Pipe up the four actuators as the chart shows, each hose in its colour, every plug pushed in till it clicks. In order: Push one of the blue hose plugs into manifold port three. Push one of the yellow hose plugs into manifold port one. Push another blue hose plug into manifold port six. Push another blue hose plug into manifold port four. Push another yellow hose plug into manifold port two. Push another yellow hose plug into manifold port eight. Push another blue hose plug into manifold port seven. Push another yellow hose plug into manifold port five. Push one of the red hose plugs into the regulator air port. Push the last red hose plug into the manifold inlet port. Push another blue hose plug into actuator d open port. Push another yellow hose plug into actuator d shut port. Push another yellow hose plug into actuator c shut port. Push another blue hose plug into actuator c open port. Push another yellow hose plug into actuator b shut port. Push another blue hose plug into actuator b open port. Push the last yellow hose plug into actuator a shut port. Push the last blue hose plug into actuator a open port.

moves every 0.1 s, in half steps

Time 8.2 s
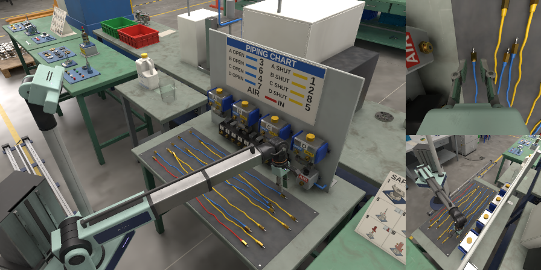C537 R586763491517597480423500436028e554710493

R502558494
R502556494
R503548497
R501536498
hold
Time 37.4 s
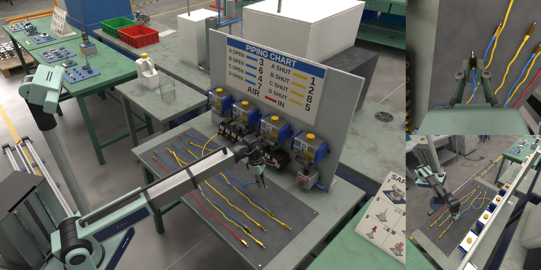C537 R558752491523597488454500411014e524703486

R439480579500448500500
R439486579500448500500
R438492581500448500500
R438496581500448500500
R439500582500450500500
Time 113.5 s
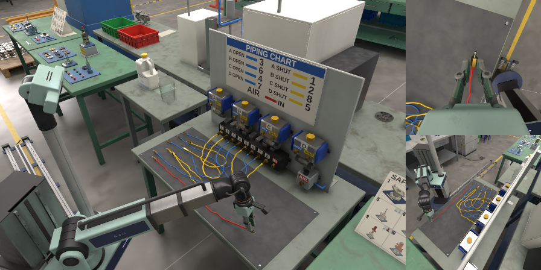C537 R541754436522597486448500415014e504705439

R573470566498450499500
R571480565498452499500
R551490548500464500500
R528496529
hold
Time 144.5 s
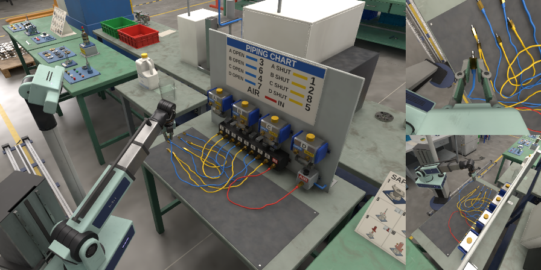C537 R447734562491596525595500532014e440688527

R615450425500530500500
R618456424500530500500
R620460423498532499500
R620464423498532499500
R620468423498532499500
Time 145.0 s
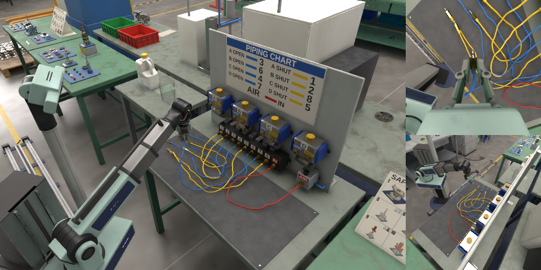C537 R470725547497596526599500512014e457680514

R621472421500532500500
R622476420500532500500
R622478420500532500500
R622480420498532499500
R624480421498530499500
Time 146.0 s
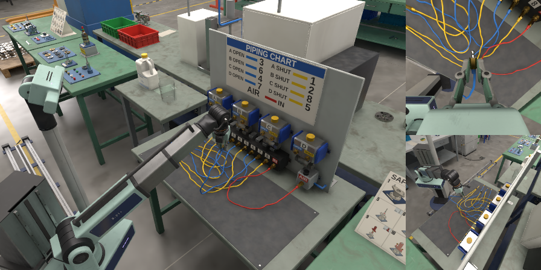C537 R518716516508596526595500470014e494672489

R625484425498532499500
R627484424498532499500
R627486426498530499500
R630488429500532500500
R630488432500532500500
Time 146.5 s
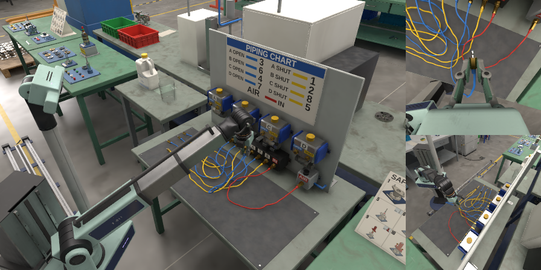C537 R543713501513596523587500450014e514669478

R633490434500532500500
R634492440498530499500
R636498450500530497500
R634508477500532497500
R628522506501532498500
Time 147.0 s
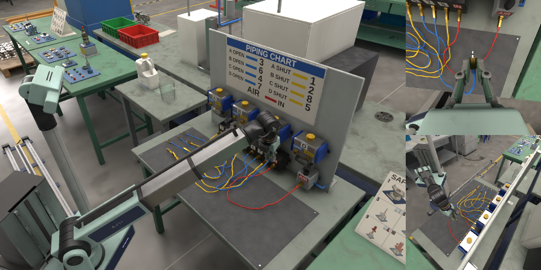C537 R569712490518596520574500433014e536667471

R614532535500526500500
R597538553500520500500
R574534552
R555528543
R532518527
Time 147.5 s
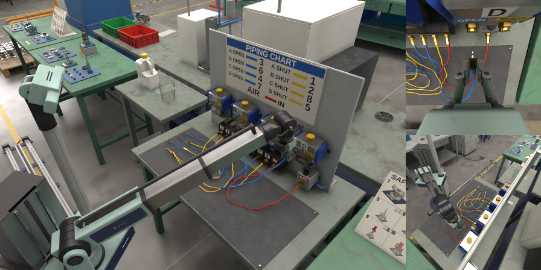C537 R587719498520596518565500424014e553672480

R517508514
R506504505500502500500
hold
hold
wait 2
R506500505
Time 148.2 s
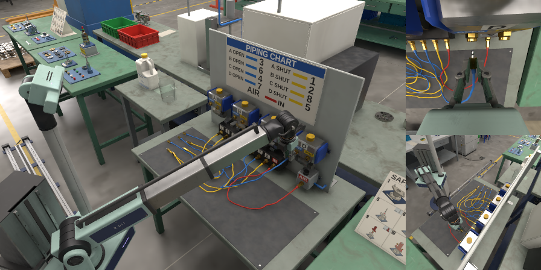C537 R589720500520596518564500423014e555673482

R512500510
R518500515
R520500517498500499500
R520500517
R517500517
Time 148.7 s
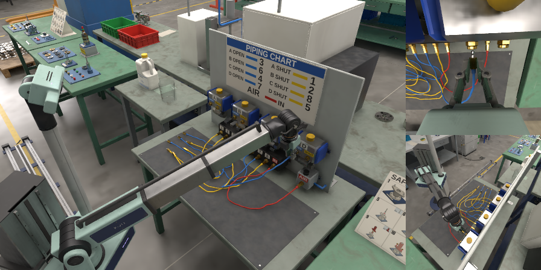C537 R592720503521596517564500423014e558673484

R516500516501500498500
R517500514
hold
hold
hold
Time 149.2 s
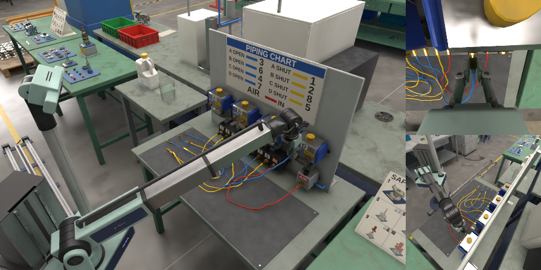C537 R594720504521596517564500423014e560673486

R511500509
R515500513503500497500
R518500515
R520500517
hold
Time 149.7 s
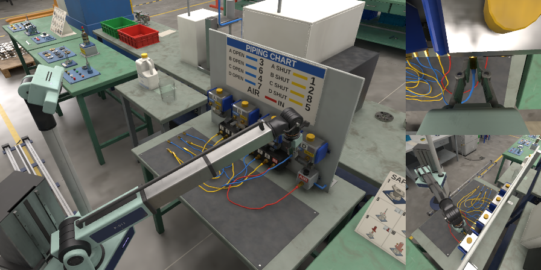C537 R595720505520596517564500423014e561673487

hold
hold
R508500506
R502500501500500497500
R498500499
R497500497
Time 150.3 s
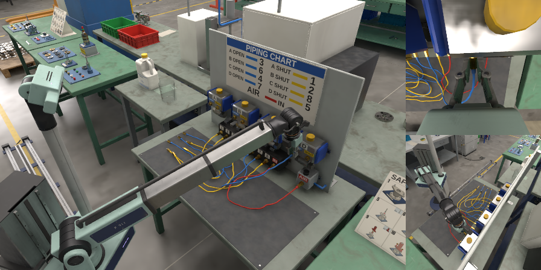C537 R595720505521596517564500423014e561673487

hold
R497500497
hold
hold
R497500497500500500513
hold
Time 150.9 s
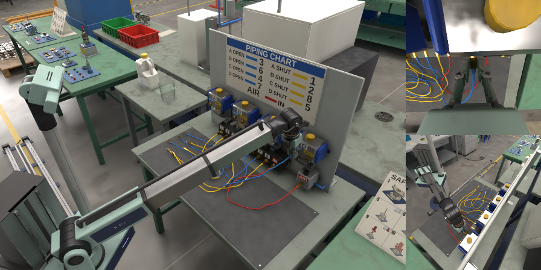C537 R595720505521596517564499423024e560673486

hold
hold
R497490497
R491472492
R479448485500496500500
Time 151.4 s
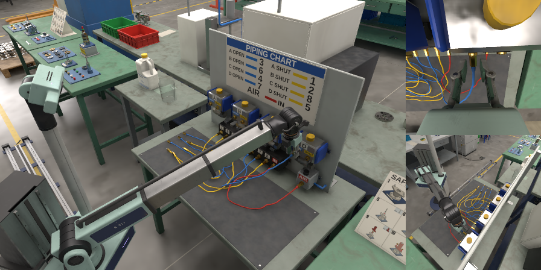C537 R594718504522596517564499423028e560672486

R464424478500492500500
R441418487500484500500
R411430506500478500500
R386452530499472502500
R371470548499470502500
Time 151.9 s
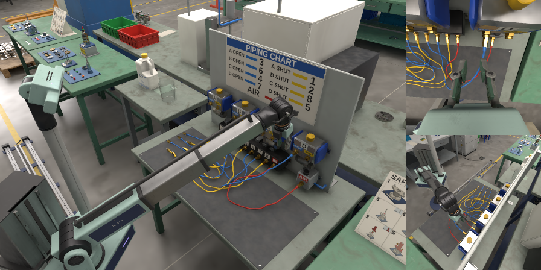C537 R579705505519596520573499432028e549660484

R366482557499468502500
R368490561502468501500
R367496566502468501500
R368500567502468501500
R367502568499468502500
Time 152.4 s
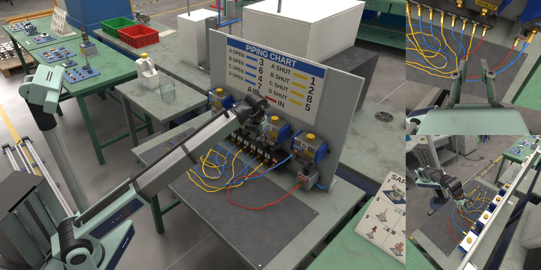C537 R553703517514596523586500449028e527659492

R365506567499468502500
R368512567499470502500
R368518567500470500500
R368524567500468500500
R369528565500468500500
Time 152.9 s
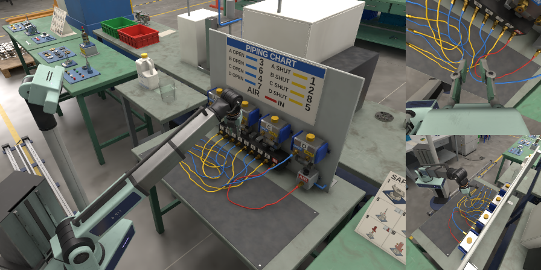C537 R530706529510596525594499466028e506661502

R369534565502468501500
R372540565500468503500
R372546565500468503500
R376550563499468502500
R376554563500468500500
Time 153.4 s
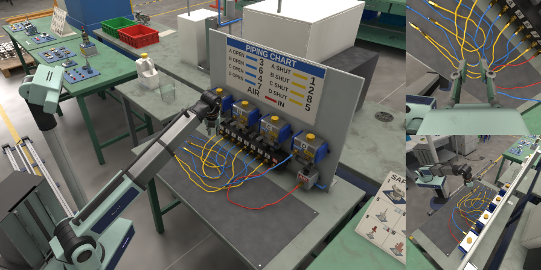C537 R503714543503596526599500489028e486669512

R378556562500468500500
R379562560500468500500
R380566559500468500500
R383570559500468500500
R383572559500468500500
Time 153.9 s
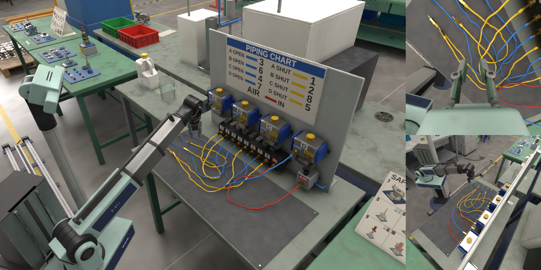C537 R480727555498597526599499511028e467680522

R386576558500468503500
R388580555500468503500
R393586553500470500500
R397592552500470500500
R407596545500470500500
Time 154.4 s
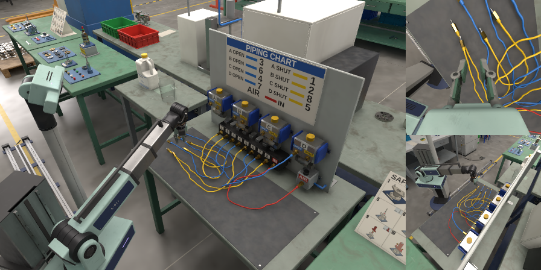C537 R458743566492597524595500531028e451694531

R424598538500472500500
R443592528500476500500
R463578519500484500500
R481556510500490500500
R491532505
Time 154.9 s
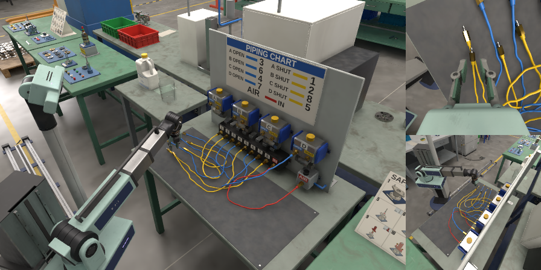C537 R449759571489597523590500544028e443708536

R496514502
hold
hold
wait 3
R500516500507496504500
R500532500512494507500
